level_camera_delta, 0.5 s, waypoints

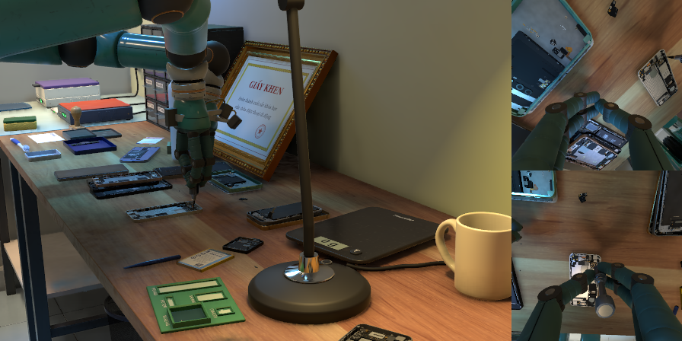R -121 326 1236, 0 100 0, 55 0 -84, 4, tips 0 -10 145, 12 10 146, -12 13 146. L -137 353 1381, -20 95 -23, -34 -29 -90, 0, tips 0 6 145, 12 -4 146, -12 -3 146. Base. Camera 391, -1 25 97, 100 2 0

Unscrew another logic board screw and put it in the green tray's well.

R500503500500500500496t500517492i500492496m500482492 L500500500t500498499i500502499m500502500 B500500500
